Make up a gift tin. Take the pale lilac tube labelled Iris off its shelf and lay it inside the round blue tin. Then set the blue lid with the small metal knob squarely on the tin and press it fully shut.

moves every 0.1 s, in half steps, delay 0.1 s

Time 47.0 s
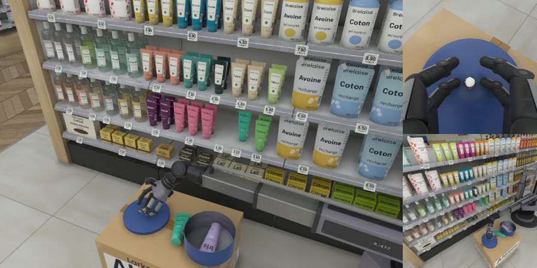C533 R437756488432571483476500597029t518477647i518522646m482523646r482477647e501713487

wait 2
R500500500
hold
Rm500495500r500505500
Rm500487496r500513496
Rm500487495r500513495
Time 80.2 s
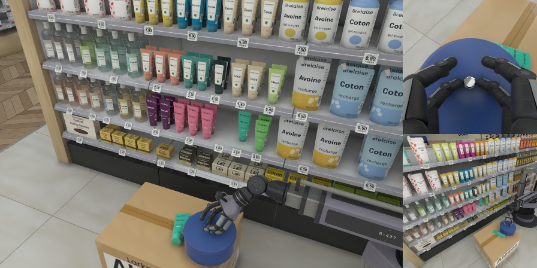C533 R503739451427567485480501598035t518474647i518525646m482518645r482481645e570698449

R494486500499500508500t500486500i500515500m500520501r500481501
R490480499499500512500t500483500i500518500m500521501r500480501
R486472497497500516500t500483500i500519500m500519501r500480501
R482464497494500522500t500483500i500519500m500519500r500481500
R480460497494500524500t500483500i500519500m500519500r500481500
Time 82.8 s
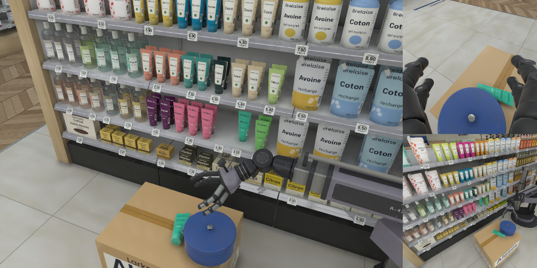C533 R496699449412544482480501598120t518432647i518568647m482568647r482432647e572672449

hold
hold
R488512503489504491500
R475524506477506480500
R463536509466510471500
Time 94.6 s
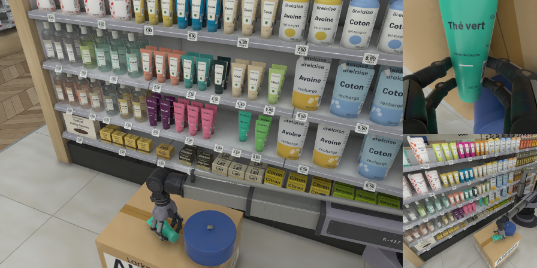C533 R465757458510599488576500565040t518470646i518526646m482525646r482473646e483696458

hold
R488502501497494514500
R474502504496488526500
R462498505495484538500
R451492506497484546500
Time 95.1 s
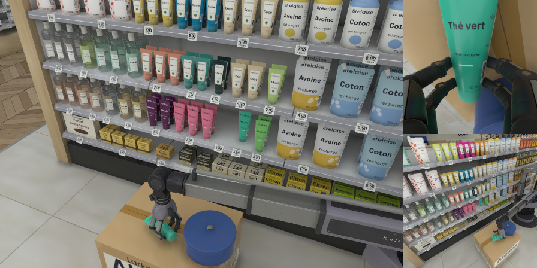C533 R463756458502599487573507568040t518470646i518526646m482525646r482473646e485696458

R449484508498484550500
R447476512502484552500
R449468514504486552500
R449460516506488553500
R452454521510490553500
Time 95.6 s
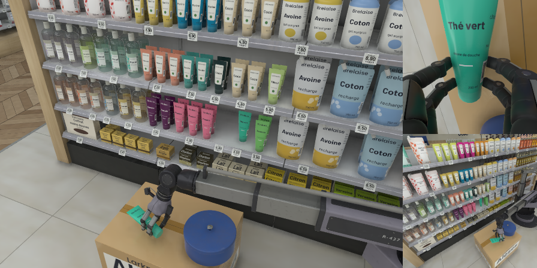C533 R448752460463591484553535577040t518470646i518526646m482525646r482473646e495696462

R454446525512494553500
R460438529514498553500
R463430535516500551500
R471424540518504551500
R477420546520508550500
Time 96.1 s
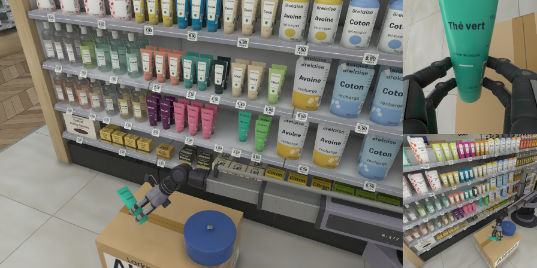C533 R436737467427568490530545584040t518470646i518526646m482525646r482473646e504696464

R488418553523512548500
R496414560523516546500
R505412565525522544500
R513416567525524540500
R525416574525530538500t500522492m500470488
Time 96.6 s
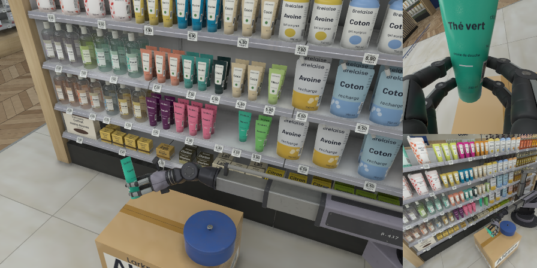C533 R432716482406533510523539589040t518470646i518526646m482525646r482473646e513696466

R534420579524532534500
R546424580524536532500
R554430582524540528500
R557442572520538522500
R557452566517536517500
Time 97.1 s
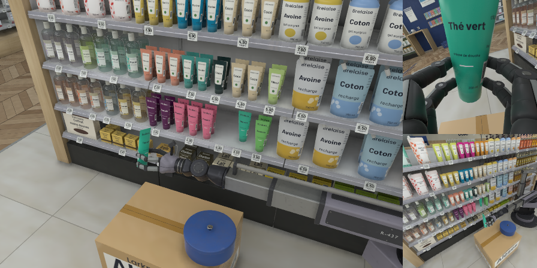C533 R442696503409500541539528587040t518471646i518527646m482525646r482473646e521696467

R563458565513538515500
R575464568513544513500
R587468571513548509500
R597474569512550507500
R601484566508550505500
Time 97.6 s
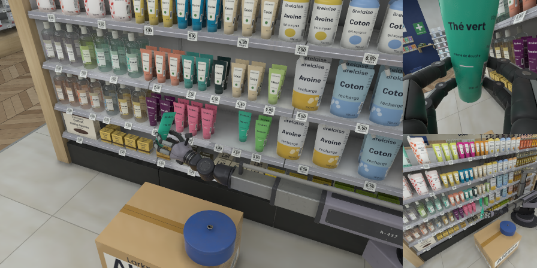C533 R460685521430483569565524572040t518471646i518526646m482525646r482473646e526696468

R606492560504552500500
R604500552502552496500
R611506546498554494500
R611512538494554494500
R610518530493552491500
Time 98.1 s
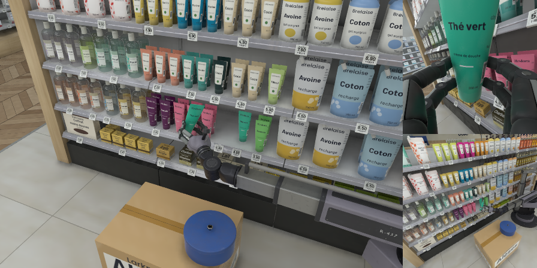C533 R489684537467480592591521537040t518471646i518526646m482525646r482473646e531696469

R613524522489550489500
R611528514487550487500
R612532508483550485500
R604536500481548485500
R593534493479542486500
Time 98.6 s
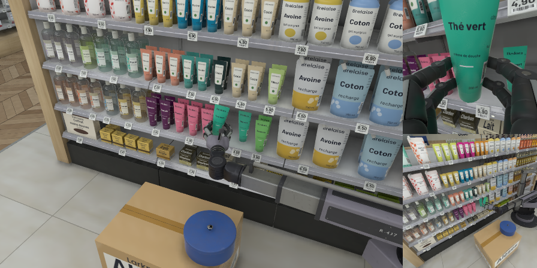C533 R519690543509491599599512492040t518471646i518526646m482525646r482473646e535696470

R573528491483534489500
R551520492487524491500
hold
R506502498
hold
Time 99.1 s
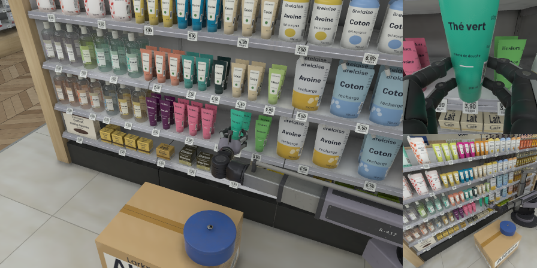C533 R536697541534502594594500466040t518471646i518526646m482525646r482473646e537696471

hold
R498502500
R498514500e498514502
R500532500e498532500
R500550500e498544502
R500558500e498548502
R500558500e498546502
